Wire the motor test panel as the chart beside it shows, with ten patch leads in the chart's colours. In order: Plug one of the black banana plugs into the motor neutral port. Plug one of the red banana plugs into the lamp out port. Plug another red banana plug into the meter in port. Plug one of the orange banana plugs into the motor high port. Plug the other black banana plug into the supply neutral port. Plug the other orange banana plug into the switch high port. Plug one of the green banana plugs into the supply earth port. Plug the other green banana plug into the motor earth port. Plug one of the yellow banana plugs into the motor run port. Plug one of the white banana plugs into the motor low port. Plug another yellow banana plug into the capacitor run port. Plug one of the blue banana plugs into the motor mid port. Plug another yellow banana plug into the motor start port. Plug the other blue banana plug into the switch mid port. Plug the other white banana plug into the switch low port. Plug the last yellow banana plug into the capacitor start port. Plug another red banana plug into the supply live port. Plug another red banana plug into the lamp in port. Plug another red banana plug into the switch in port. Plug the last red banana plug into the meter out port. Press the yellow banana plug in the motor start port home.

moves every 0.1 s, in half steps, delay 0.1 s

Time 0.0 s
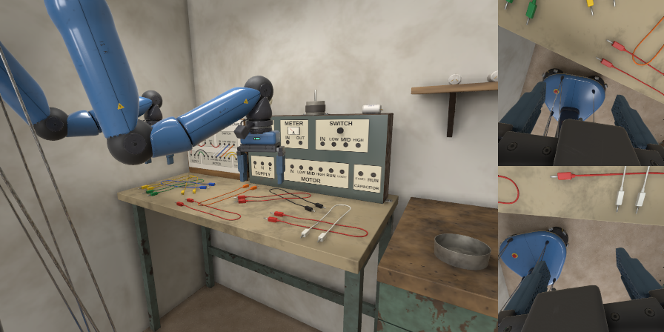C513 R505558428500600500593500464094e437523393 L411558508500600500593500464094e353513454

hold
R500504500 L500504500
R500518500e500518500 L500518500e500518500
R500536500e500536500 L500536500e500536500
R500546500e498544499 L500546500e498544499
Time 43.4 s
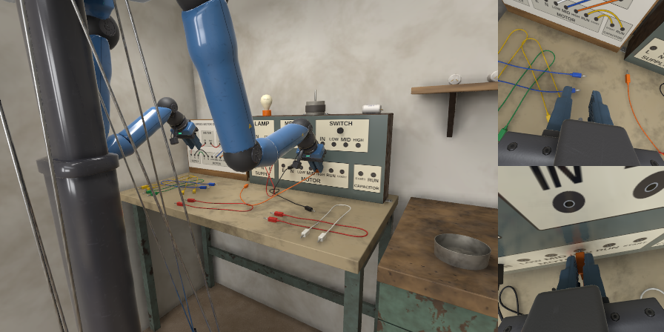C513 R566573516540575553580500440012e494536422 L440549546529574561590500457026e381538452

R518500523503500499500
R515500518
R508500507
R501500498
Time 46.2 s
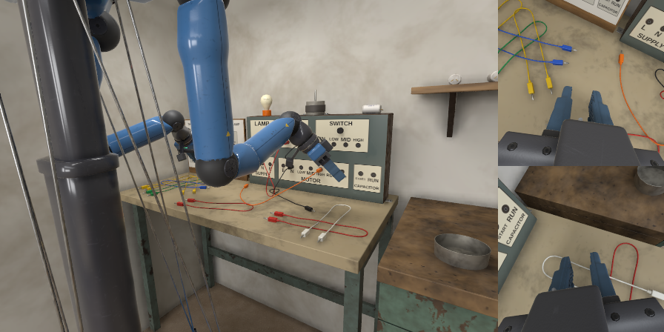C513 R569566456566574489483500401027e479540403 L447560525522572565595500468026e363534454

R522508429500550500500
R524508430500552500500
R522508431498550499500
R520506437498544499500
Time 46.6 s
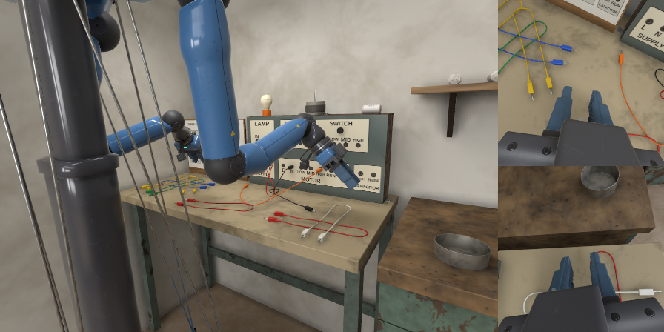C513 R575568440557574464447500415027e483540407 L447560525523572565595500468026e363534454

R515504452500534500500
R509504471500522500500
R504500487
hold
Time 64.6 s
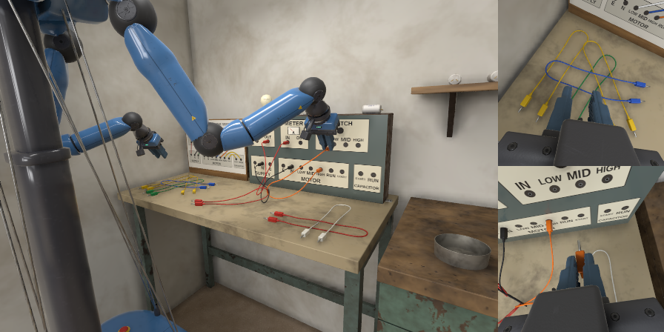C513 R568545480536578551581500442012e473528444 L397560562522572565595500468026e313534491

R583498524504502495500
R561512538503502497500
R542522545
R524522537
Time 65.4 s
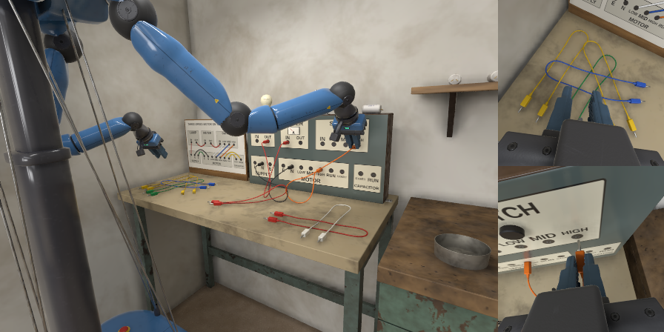C513 R591547490540575554580500440012e489516448 L397560562522572565595500468026e313534491

hold
R501500503
R503500503501500498500
R506500508
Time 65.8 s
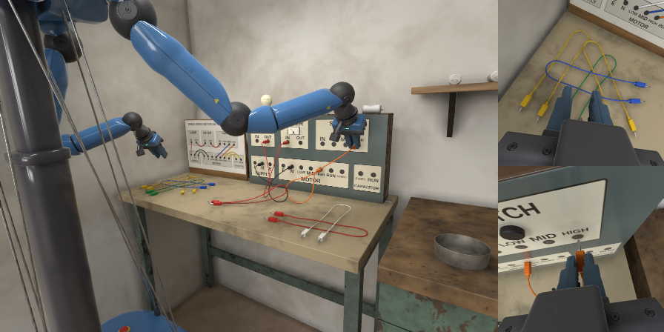C513 R591547490540574554580500440012e489516448 L397560562522572565595500468026e313534491

R510500514
R514498517
R514500521
R517500520
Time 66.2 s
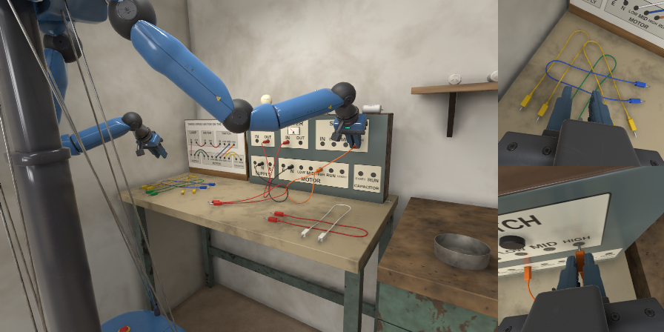C513 R593547493540574554580500440012e491514450 L397560562522572565595500468026e313534491

R517500520
R518500523
R519500525
hold
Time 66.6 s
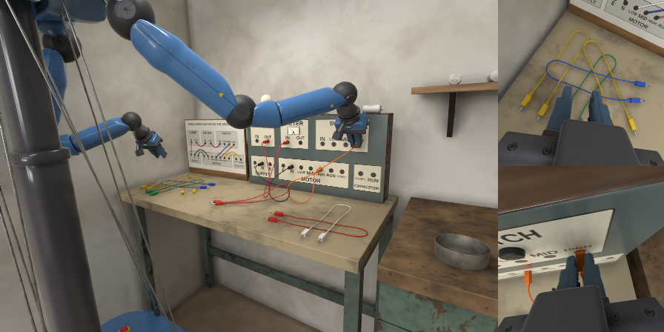C513 R594547495539575553580500440012e493512451 L396559562523572566595500468026e313534491

R515500518
R508500507
R501500498
R500500500
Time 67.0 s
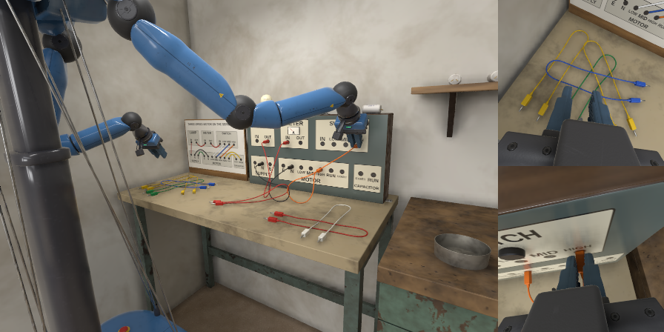C513 R594547495540575553580500440012e493512451 L397560562522572566595500468026e313534491

R499500502
hold
hold
R501500503502500501515 L491498514
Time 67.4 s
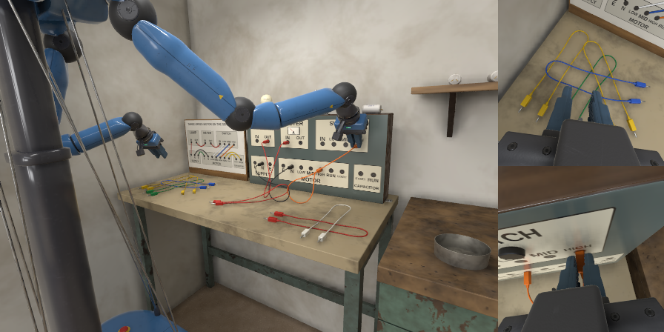C513 R594547495540574553580500440012e492513451 L397560562522572565595500468026e313534491

R499500502 L480494531500502500500
R495492494 L464490554499506502500
R490484486 L452488573497506501500
R476466469 L442486582497506501500
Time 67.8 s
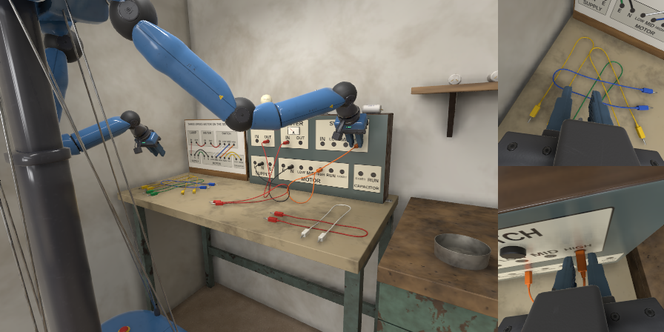C513 R594546494540574554580500440027e492513451 L391558571524573564594500465026e316534486

R464454455 L442484582500508500500
R442458444502496501500 L454486565500506500500
R422468442502492501500 L470492543
R399490462503486499500 L485496520
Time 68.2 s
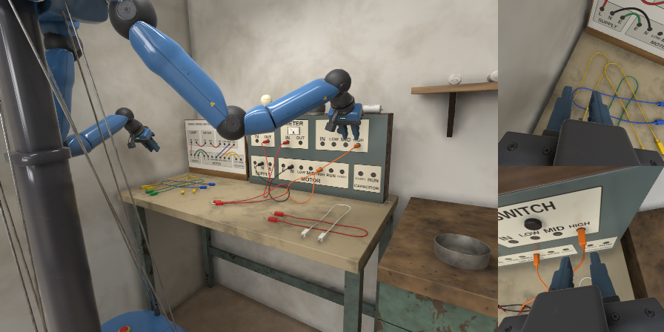C513 R583537483539574555581501442027e487519446 L380555587527573562592499461026e330536482

R382510490503480497500
R375520511503472499500
R373524524504466499500
R374528533504462499500
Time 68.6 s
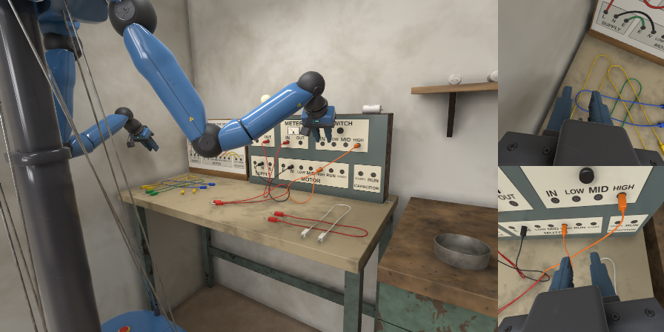C513 R558539482531572562590500456027e470530442 L379555589527574562592500461026e332537483

R374532540502458501503
R376530547499454502500
R377530549500452500500
R377530551502452501500
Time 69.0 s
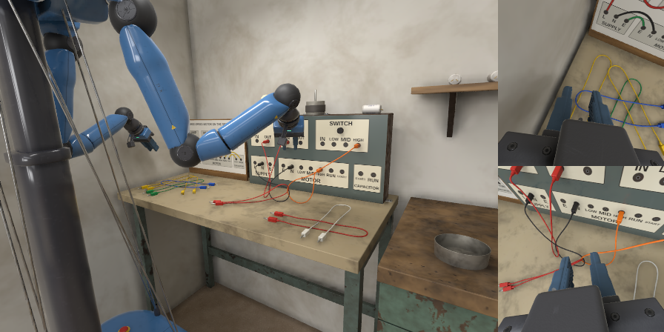C513 R530545491509571569599500487028e454536443 L379555589527573562592500461026e332537483

R377530551501450503500
R379530552501450503500
R379530552502452501500
R379530552500450500500
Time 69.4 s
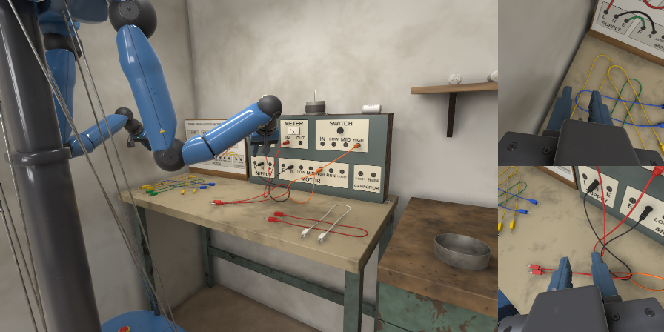C513 R503552502484571569597500523030e442539444 L379555589527573562592500461026e332537483

R379528550499450502500
R381528550501452503500
R381528550502452501500
R381530550500452500500
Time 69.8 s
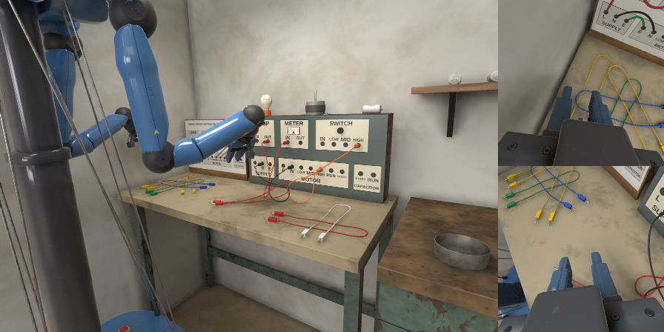C513 R477559513460571558582500557030e434540443 L379555589526574562592500461026e332537483

R384528549499450502500
R385528545501448503500
R390526543502448501500
R394524542501448503500
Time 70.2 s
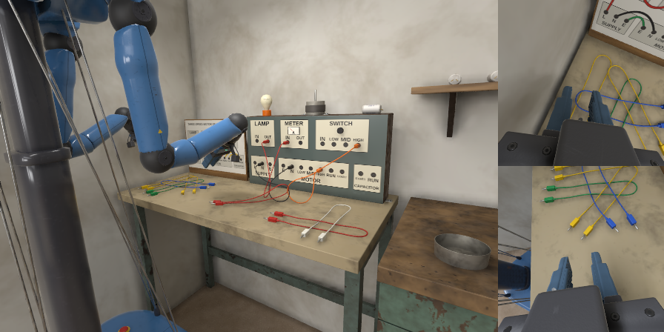C513 R451565524441570539555501583030e432540444 L379555589526573562592500461026e332537483

R399524539501448503500
R404522537501448503500
R409520534501448503500
R412520531501448503500
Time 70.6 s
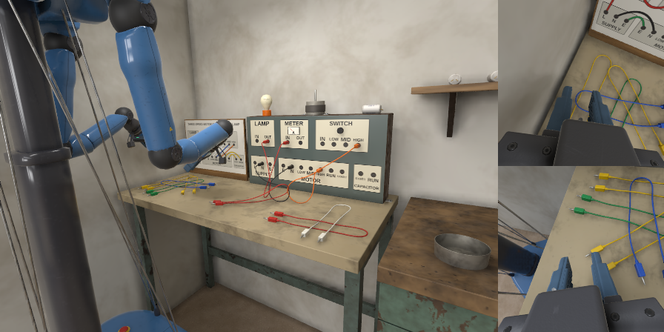C513 R430570532429569513518501598030e435539452 L379555589526573562592500461026e332537483

R415520530501448503500
R418518528499448502500
R420518527499448502500
R420520527499448504500
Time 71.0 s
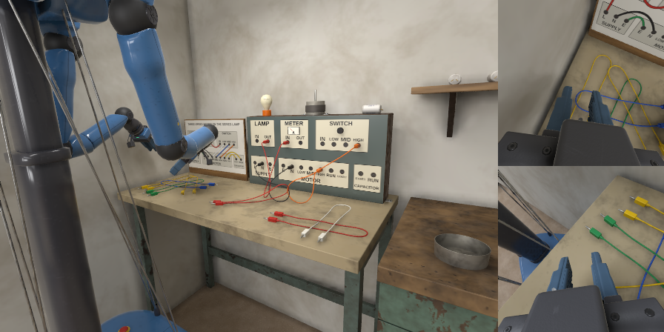C513 R411574539429568483478501598030e436535468 L379555589526574562592500461026e332537483

R422524528499450502500
R433534527499458502500
R445546520499466502500
R470544509502480501500
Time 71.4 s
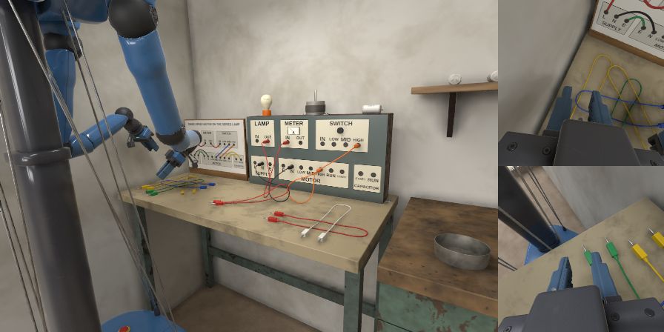C513 R395581544438566458445501583030e431526489 L379555589526574562592500461026e332537483

R491532501
R501518498
R503506499
hold
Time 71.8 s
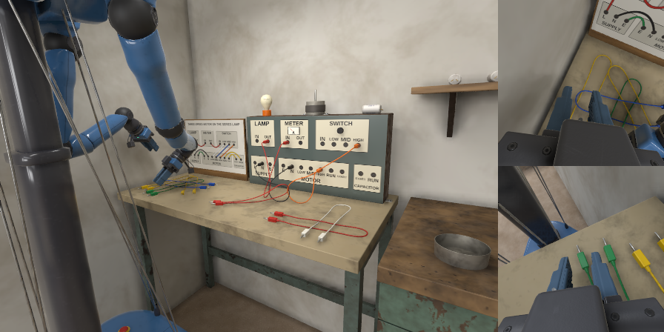C513 R392587545440566455440500580030e428521496 L379555589527574562592500461026e332537483

hold
hold
hold
R494510494500498500500
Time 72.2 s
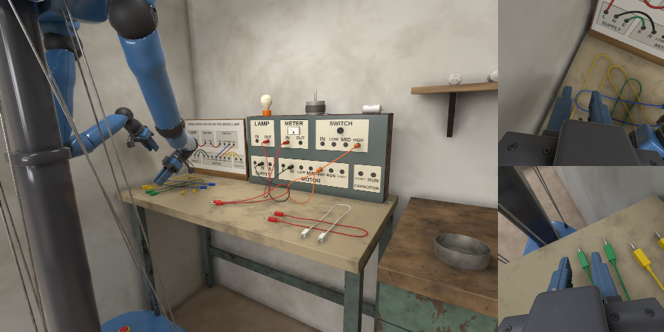C513 R392588545440566455440500580030e428521496 L379555589527574562592500461026e332537483

R485522489
R481532488501498498500
R483538488501498498500
R490532493
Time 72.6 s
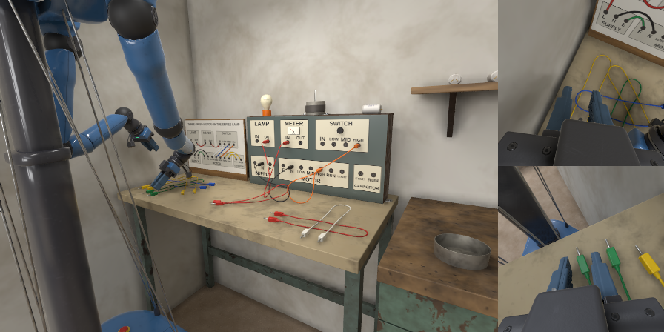C513 R389594542441567454439500579030e426520498 L379555589527573562592500461026e332537483

R496522499500500500470
R499510502
R500502500
hold
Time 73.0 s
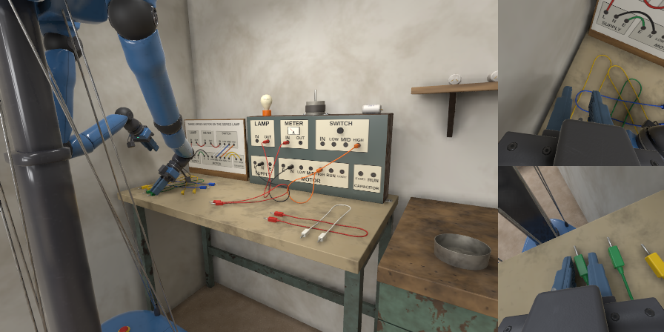C513 R388597542441567454439500579015e426517500 L379555589527574562592500461026e332537483

hold
hold
R500498500
R500488500
R500472500
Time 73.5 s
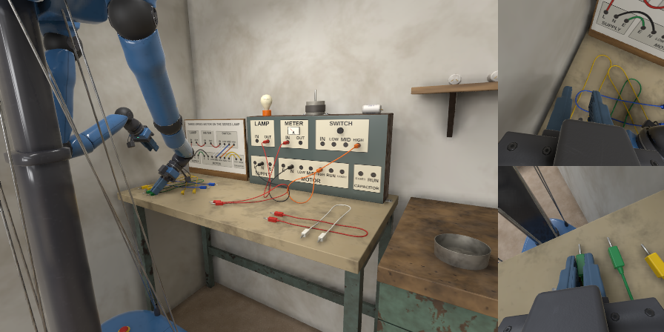C513 R388597542441567454439500579012e426518500 L379555589527573562592500461026e332537483

R505448497500504500500
R514430496500512500500
R538440493499528502500
R559458492497542501500
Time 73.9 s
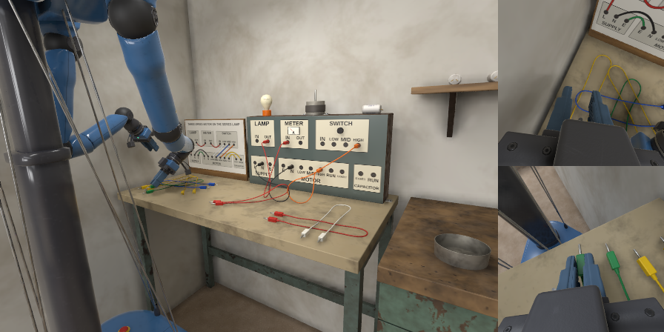C513 R391585542439568459445500583012e429528486 L379555589527574562592500461026e332537483

R569474488497550501500
R569484488499552502500
R568490490499552502500
R568490490500552500500
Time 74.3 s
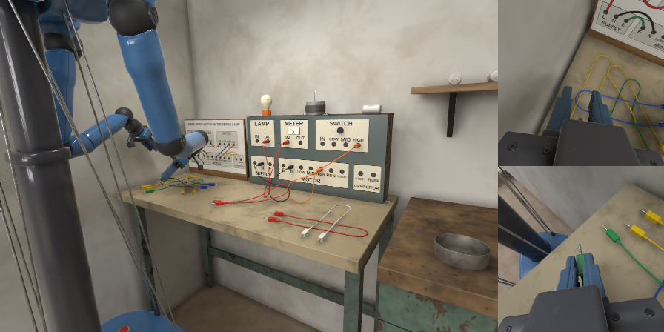C513 R404580540428567481475500597012e434534472 L379555589527574562592500461026e332537483

R568490490500552500500
R568492492500550500500
R568492492500550500500
R568490490500552500500
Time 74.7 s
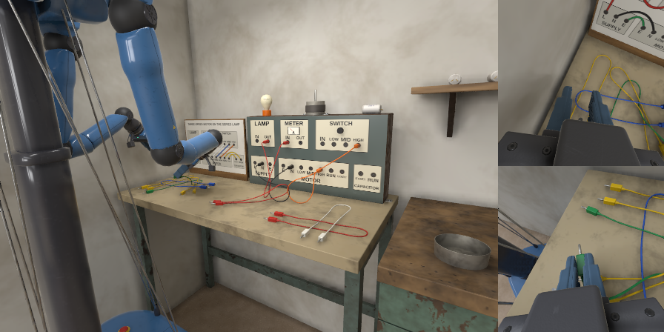C513 R419578538426567511515500599012e435538457 L379555589527573562592500461026e332537483

R568490490500552500500
R568490492498550499500
R566490492498550499500
R568490492500552500500
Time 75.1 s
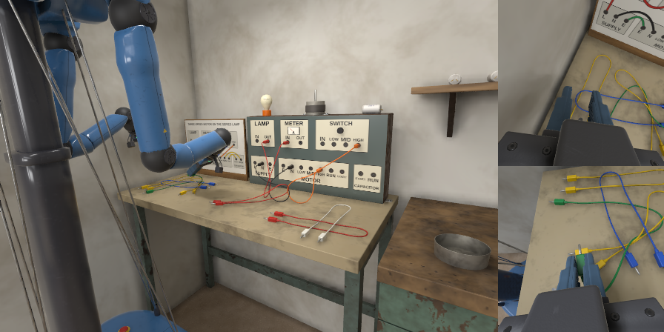C513 R435575536436567539552501585012e431540445 L379555589527573562592500461026e332537483

R568490490500552500500
R568492490501550498500
R568492490501550498500
R568490490500552500500
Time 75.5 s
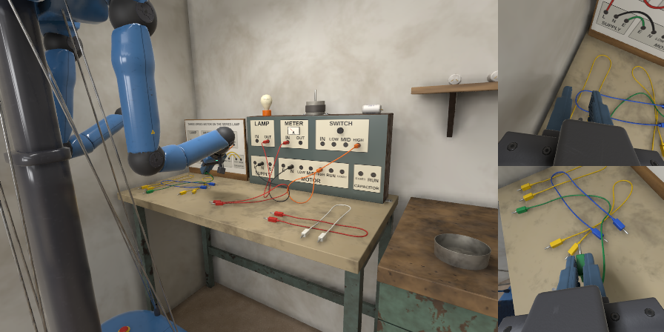C513 R450573534456567560581501558012e426540437 L379555589527573562592500461026e332537483

R568490492500552500500
R569490493500552500500
R570490491500552500500
R568490490501550498500
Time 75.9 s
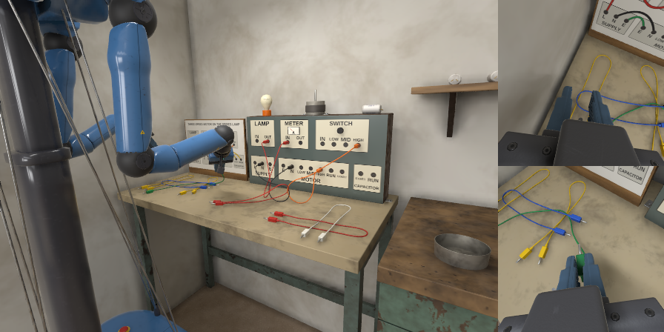C513 R466571532483567573598501522012e421539432 L379555589527573562592500461026e332537483

R568488490501550498500
R568490490500552500500
R570490491498552499500
R571490493498552499500
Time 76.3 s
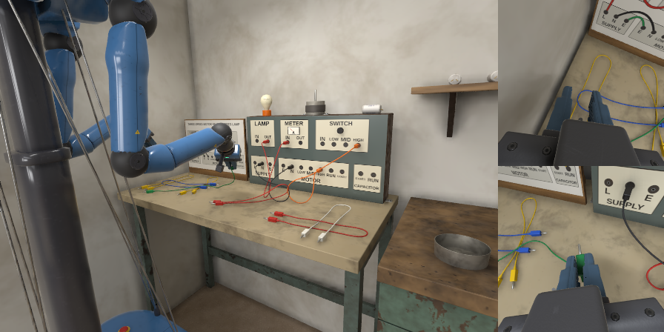C513 R481569530513567574598501482012e418539430 L379555589527573562592500461026e332537483

R578494504500550500500
R582500518500546500500
R579506542500532500500
R570514562500516500500
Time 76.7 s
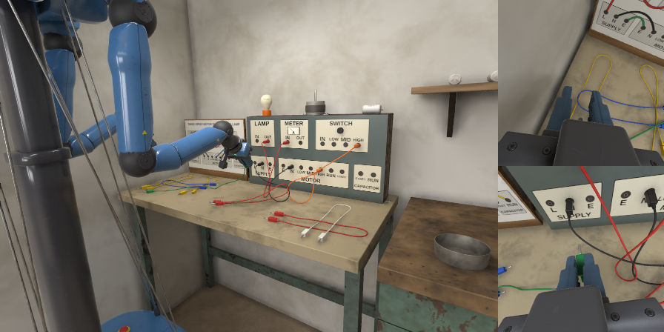C513 R499568531539567563585501447012e423539435 L379555589527573562592500461026e332537483

R557518566500508500500
R544518560
R527516540
R513510519
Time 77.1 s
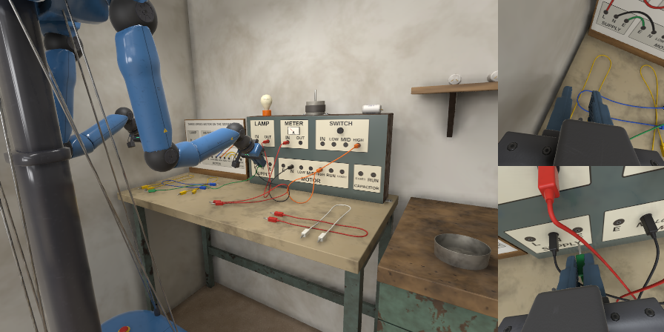C513 R512571545544567560580501440012e435539448 L379555589527574562592500461026e332537483

R505504506
hold
hold
hold
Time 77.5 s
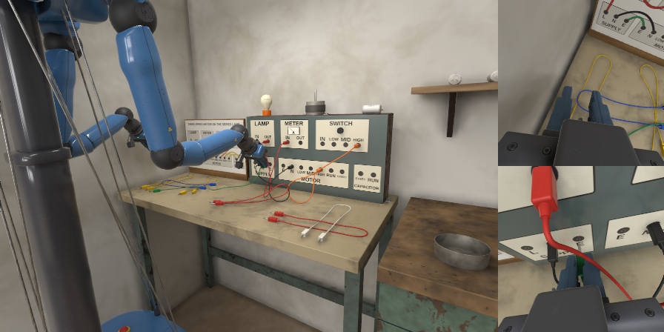C513 R514573547544567560580501440012e437539451 L379555589527573562592500461026e332537483

R503500505
R506500508498500499500
R509500511
R510500514
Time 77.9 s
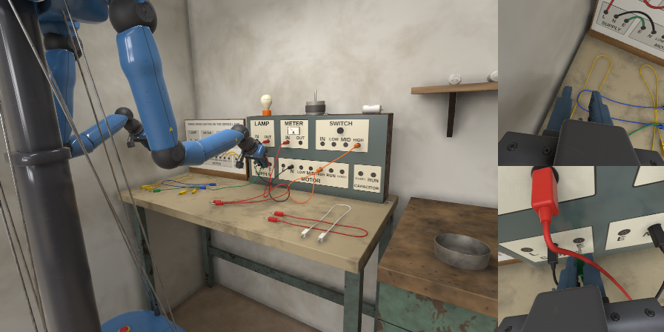C513 R515573548544567560580500440012e438539452 L379555589527574562592500461026e332537483

R512500516
R515498519
R516500522
R516500522
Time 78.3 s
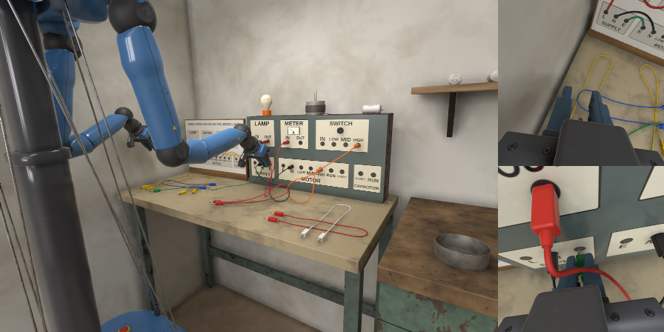C513 R517573551544567559580500440012e441538455 L379555588527573562592500461026e332537483

R517500524
R521500528
hold
R515500519
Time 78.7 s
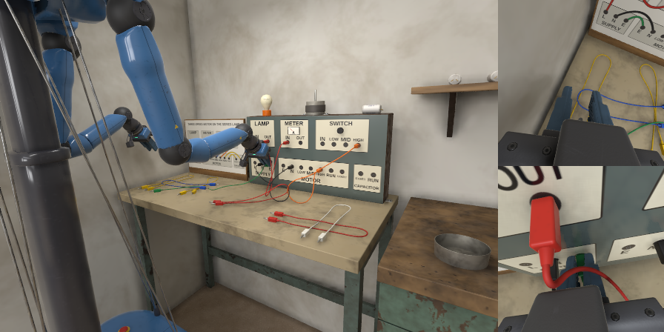C513 R518573553544567559580500440012e442537457 L379554588527573563592500461026e332537483

R508500509
R500500500
R498500499
hold
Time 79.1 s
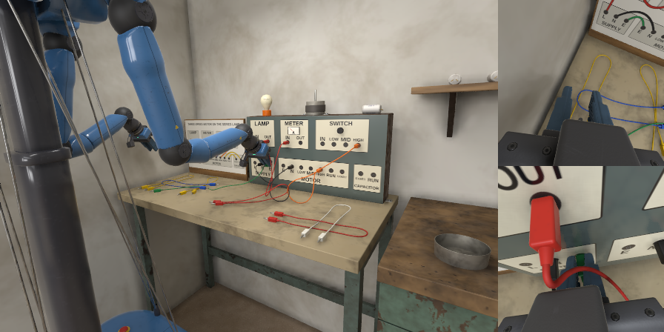C513 R518573553544567559580500440012e441538456 L379555589527573562592500461026e332537483

hold
hold
R499500502500498500515
hold
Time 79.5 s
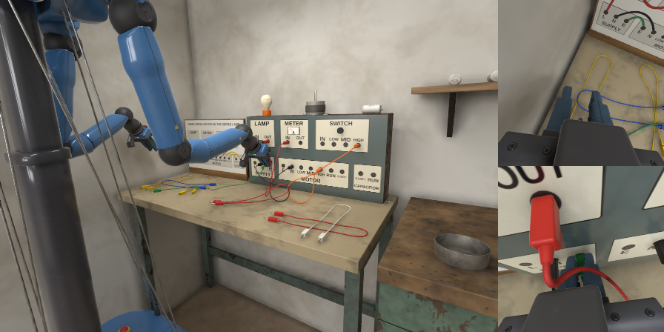C513 R518573553545567560580500440012e441538456 L379555589527573562592500461026e332537483

hold
hold
hold
hold
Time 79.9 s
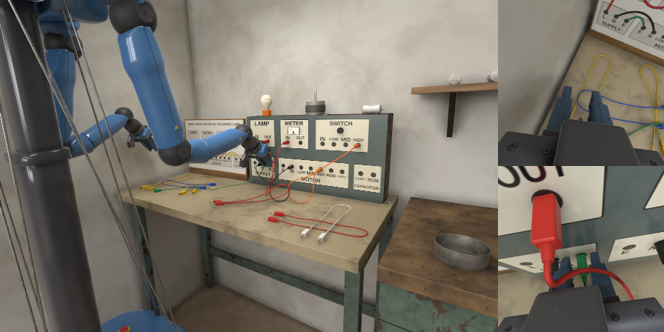C513 R518573553544567560581500441027e441538456 L379555589527573562592500461026e332537483

R501498498
R496492492
R490484486
R479468472
R465456457
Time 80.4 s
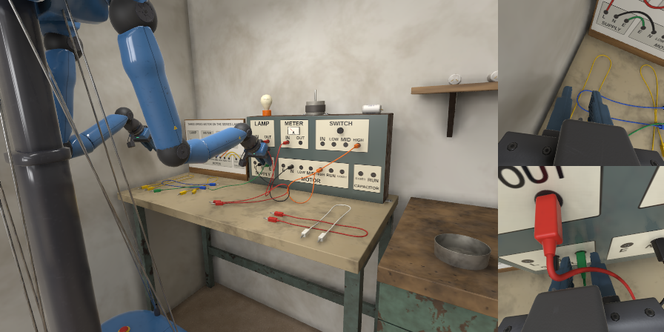C513 R517571551544567560581500441027e440538455 L379555589527574562592500461026e332537483

R446458445500494500500
R430466442500486500500
R419484464500470500500
R414500492500456500500
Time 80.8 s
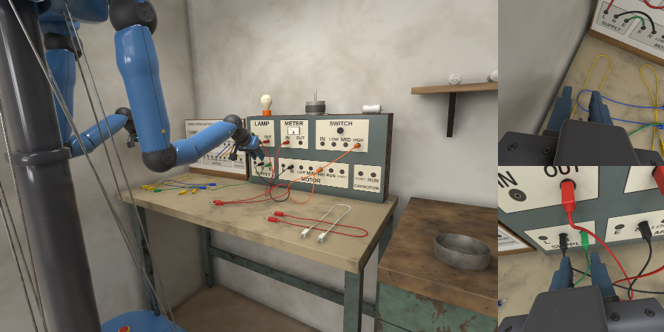C513 R506562540541567562583500445027e431540444 L379555589527574562592500461026e332537483

R418508507500450500500
R420514514500450500500
R420516514500450500500
R420514514499450502500
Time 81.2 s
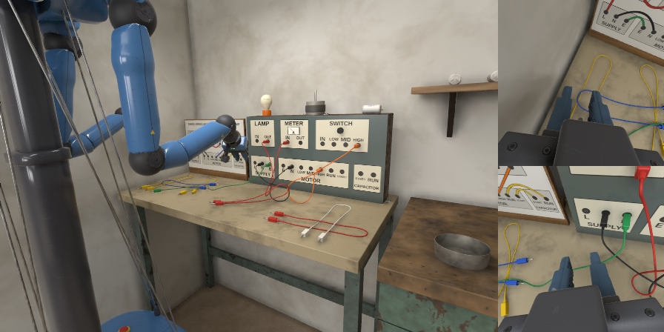C513 R487563540517567572597499477027e426540438 L379555589527573562592500461026e332537483

R420512514499450502500
R420510514500448500500
R422512513500450500500
R422512513500450500497
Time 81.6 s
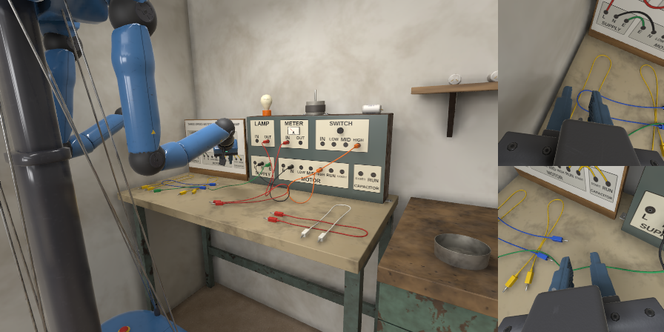C513 R469566543489567573599499516027e427540438 L379555589527573562592500461026e332537483

R422514513500450500497
R422512513499450502500
R421512511499450502500
R422512513500452500500
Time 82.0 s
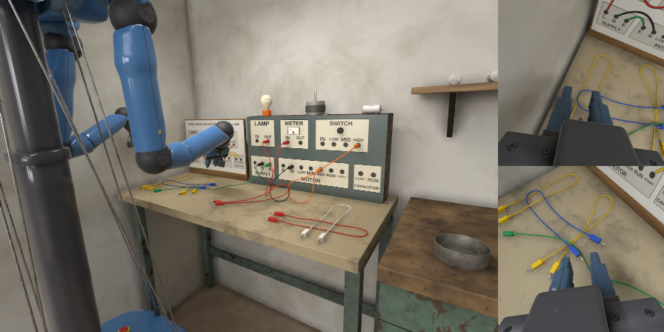C513 R452569546461567563585500552024e430540443 L379555589527573562592500461026e332537483

R422512513500452500500
R423510511500450500500
R423510511500450500500
R422512513499450502500
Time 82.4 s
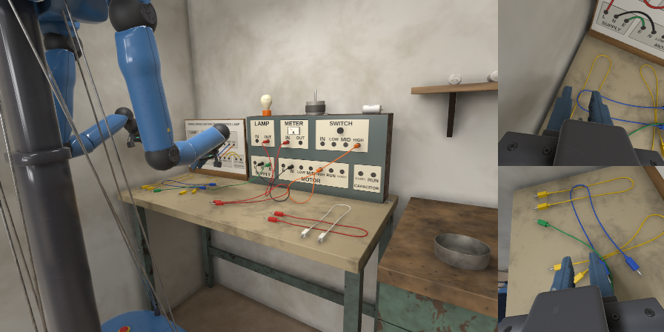C513 R434572549441567544560499580024e434539451 L379555589527573562592500461026e332537483

R422512513500452500500
R423512511500452500500
R423512511500450500500
R424512514500450500500
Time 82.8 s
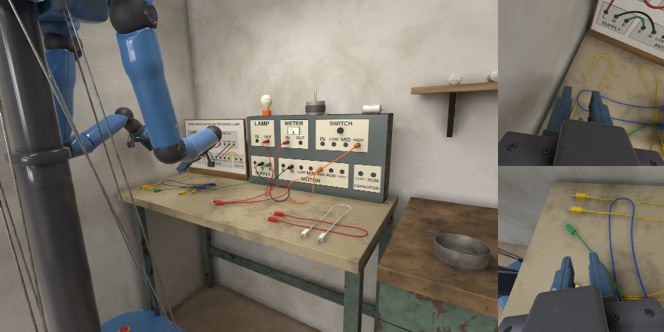C513 R417575552428567519525500597024e436536464 L379555589526574562592500461026e332537483

R424514514500452500500
R427518512500454500500
R436532509500460500500
R451542508500468500500
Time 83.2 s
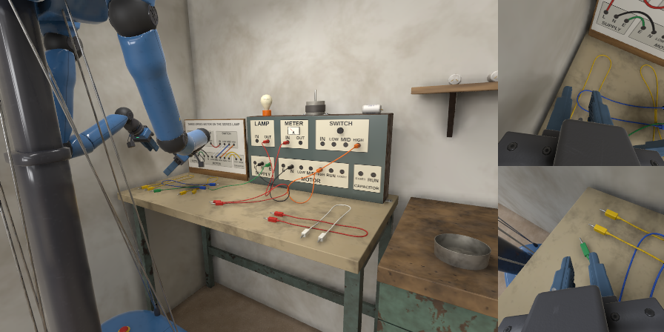C513 R399579554426567491487500599024e433530481 L379555589526574562592500461026e332537483

R474540502501484498500
R494530500501496498500
R501516498
hold
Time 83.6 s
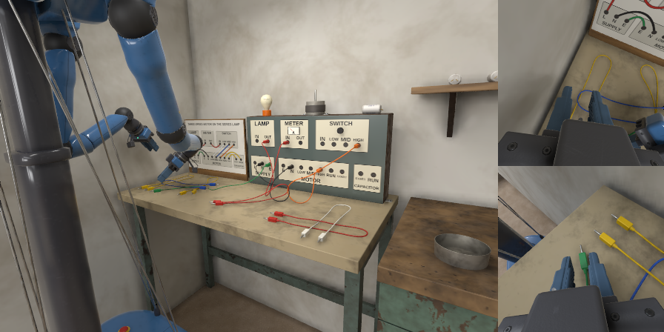C513 R392587555429567479472500596024e431525491 L379555589527574562592500461026e332537483

hold
hold
R492510498500498500500
R482522496498494499500
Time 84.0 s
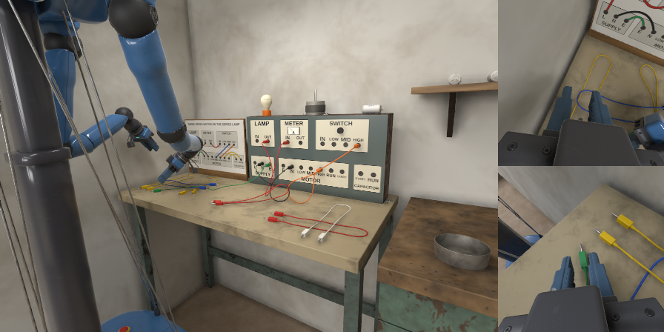C513 R393587555429567480472500596024e431525491 L379555589527573562592500461026e332537483

R478534495500494500500
R482540496500496500500
R489532496
R494520498500498500476
